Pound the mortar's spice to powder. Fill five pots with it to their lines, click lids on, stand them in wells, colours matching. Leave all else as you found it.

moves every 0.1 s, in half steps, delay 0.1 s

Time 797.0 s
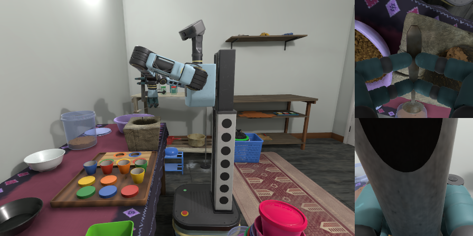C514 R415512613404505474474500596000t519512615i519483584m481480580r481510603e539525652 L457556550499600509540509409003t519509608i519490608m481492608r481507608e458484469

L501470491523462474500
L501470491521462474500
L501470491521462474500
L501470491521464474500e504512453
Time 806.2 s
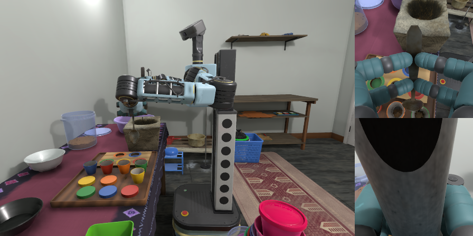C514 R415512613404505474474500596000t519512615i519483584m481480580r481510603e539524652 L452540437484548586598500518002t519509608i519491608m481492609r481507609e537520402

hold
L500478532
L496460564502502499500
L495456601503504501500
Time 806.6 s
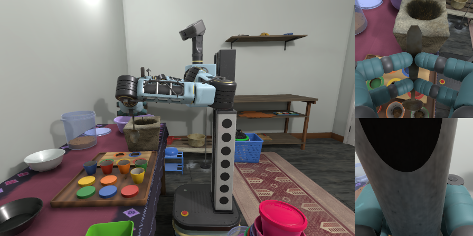C514 R415512613404505474474500596000t519512615i519483584m481480580r481510603e539524652 L452538440484548586598500518002t519509608i519491608m481492609r481507609e536519402

L497464621503506501500
L499478633504508501500e473492494
L500486639504510501500
L503492640504510501500
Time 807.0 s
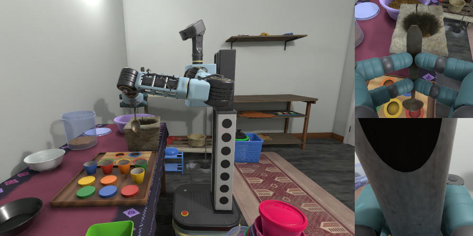C514 R415512613404505474474500596000t519512615i519483584m481480580r481510603e539524652 L451533460488547587599500514002t519509608i519491608m481492609r481507609e532517401

L503494640504510501500
L503496640504510501500
L503496640504510501500
L504496642504510501500
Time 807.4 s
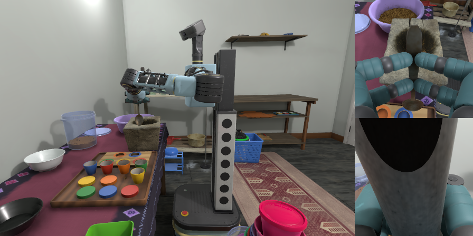C514 R415512613404505474474500596000t519512615i519483584m481480580r481510603e539525652 L450532483493546589600499508002t519509608i519491608m481492609r481507609e521512400

L504496642505510503500
L506496641505510503500
L505496639504510501500e376446538
L505496639504510501500e373448549
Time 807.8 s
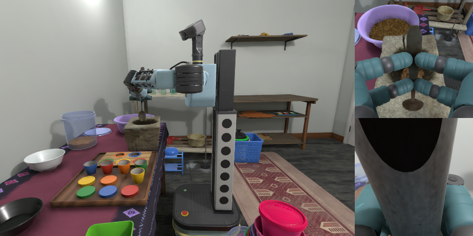C514 R415512613404505474474500596000t519512615i519483584m481480580r481510603e539525652 L450532506499544590600500502002t519509608i519491608m481492609r481507609e502504403

L502496638504508501500e372458564
L503498640504508501500e373476576
L504506635507510502500e382496582
L503538606511508501500e406540568
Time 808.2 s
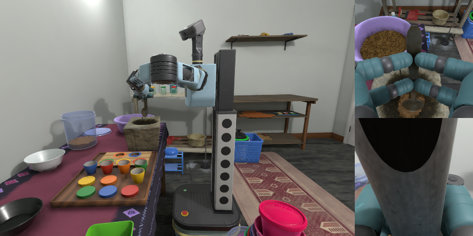C514 R415512613404505474474500596000t519512615i519483584m481480580r481510603e539525652 L450532530504543590600499496002t519509608i519491608m481492609r481507609e481498414

L501574569515506501500e438574547
L502606531517504501500e470602524
L502626506516500499500e493608511
L503624495504500501500
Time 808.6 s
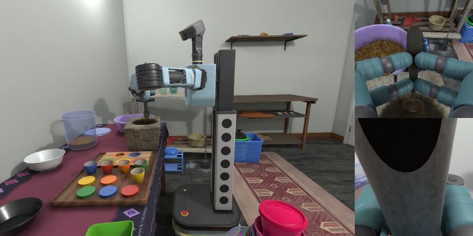C514 R415512613404505474474500596000t519512615i519483584m481480580r481510603e539525652 L450544542508536593600500491002t519509608i519491608m481492609r481507609e474512420

L504612494492498501500
L505586503475500502500
L505564509463500503500
L504550513456500506500
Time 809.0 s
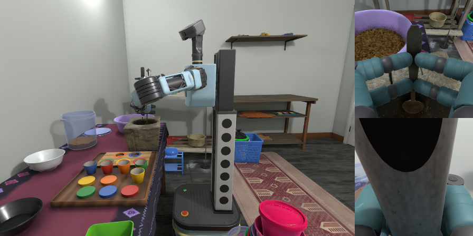C514 R415512613404505474474500596000t519512615i519483584m481480580r481510603e540524652 L450561541508541591600499492002t519509609i519491609m481492608r481507608e470514424

L503542516453500505500
L504540511451500505500
L502536506451500505500
L501528496451498505500e483376617
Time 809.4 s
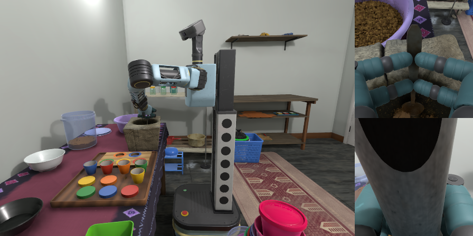C514 R415512613404505474474500596000t519512615i519483584m481480580r481510603e540524652 L450569544507564576600499491002t519509609i519491609m481492608r481507608e462494439

Rm500497504 L500522487451498505500
L498512482451498505500
L499502484452500507500
L501496485451500505500e517436587
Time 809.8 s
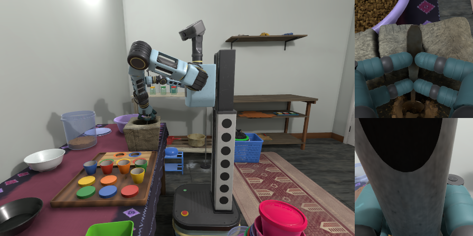C514 R415512613404505474474500596000t519512615i519483584m481480580r481510603e539525652 L450573542505583556600499492002t519509609i519491609m481492609r481507608e462477456

L503494489449500506500e516452583
L503492491449500506500
L501492491449500506500
L503492491451500505500e511488572
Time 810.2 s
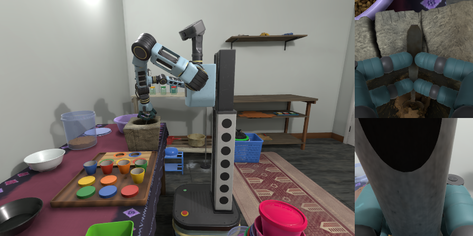C514 R415512613404505474474500596000t519512615i519483584m481480580r481510603e539524652 L450573540503595530600500492002t519509609i519491609m481492609r481507608e465470469

L504488492451500505500e508498569
L504482499451500505500e511502574
L504472507451500505500e510508577
L506458517457500503500e507514567
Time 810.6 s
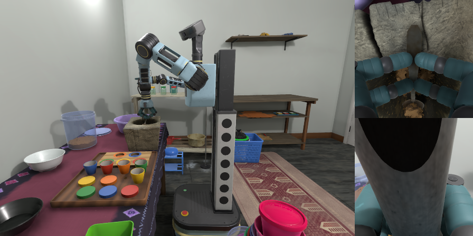C514 R415512613404505474474500596000t519512615i519483584m481480580r481510603e539525652 L449571539500600502600500492002t519509608i519491609m481492609r481507609e467469481

L505448522463500503500e505516553
L506458517476500504500e503514535
hold
hold
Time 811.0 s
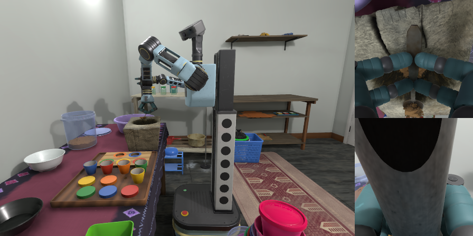C514 R415512613404505474474500596000t519512615i519483584m481480580r481510603e539525652 L450564542499599483600500492002t519509608i519491609m481492609r481507609e468471487

L503496497
hold
hold
hold
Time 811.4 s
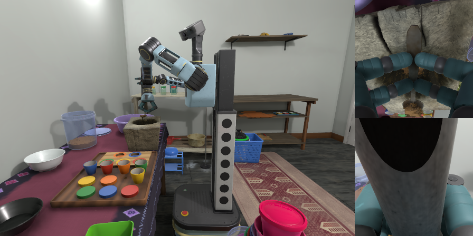C514 R415512613404505474474500596000t519512615i519483584m481480580r481510603e539525652 L450564542498598482600500492002t519509608i519491609m481492609r481507609e468471488

hold
L493498458500496500500
L482500419500490500500
L473500385500486500500e495478418
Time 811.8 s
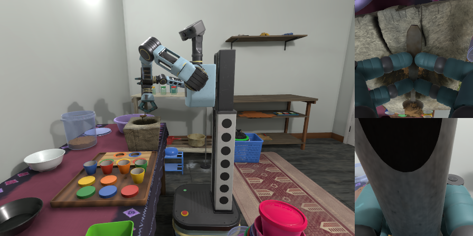C514 R415512613404505474474500596000t519512615i519483584m481480580r481510603e539525652 L449564540498598482600500493002t519509608i519491609m481492609r481507609e467470484

L470502369500486500500
L470500362500486500500e492498389
L468500361500486500500e487522370
L467502359499484498500e487544355
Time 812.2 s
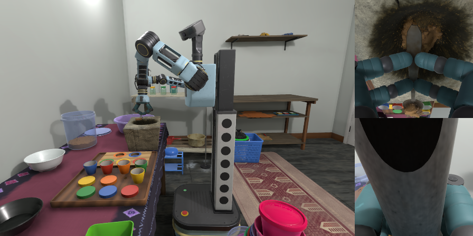C514 R415512613404505474473500596000t519512615i519483584m481480580r481510603e539525652 L444564519500598483600500501002t519509608i519491609m481492609r481507609e466468465

L467504359497484499500e495558353
L467504359498484501500e505570353
L469508359498484501500e520578359
L473516357501486502500e534582365
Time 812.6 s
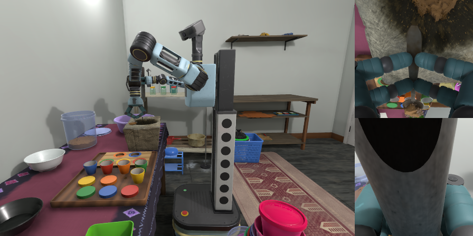C514 R415512613404505473473500596000t519512615i519483584m481480580r481510603e540524652 L438565497502599483600500509002t519509608i519491609m481492609r481507609e467479440

L477528358503488501500e545584378
L485544362505490503500e555582390
L494560370507492502500e560580405
L503570386509494503500e564574418
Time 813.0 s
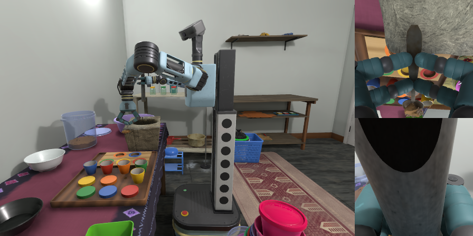C514 R415512613404505474473500596000t519512615i519483584m481480580r481510603e540524652 L434570475503599486599500516002t519509608i519491609m481492609r481507609e476492421

L510572400512496505500e565562433
L513562422520498504500e568550443
L508530447529500505500e568540451
L507498470538500509500e574532455
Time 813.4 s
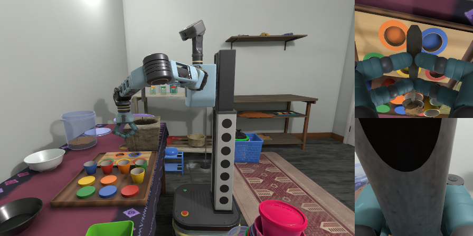C514 R415512613404505474473500596000t519512615i519483584m481480580r481510603e539524652 L435580460501600496598500518002t519509608i519491608m481492609r481507609e488501410

L507482481543500509500
L507470481545498511500
L505464477547500510500
L507462475549500509500
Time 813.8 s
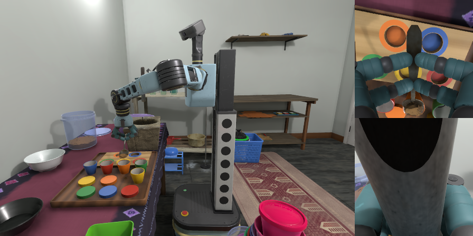C514 R415512613404505474473500596000t519512615i519483584m481480580r481510603e540524652 L435578457496598520598500518002t519509608i519491608m481492609r481507609e501506403

L506462473549500509500
L508462474549500507500
L506462473549500507500
L508464466549500509500
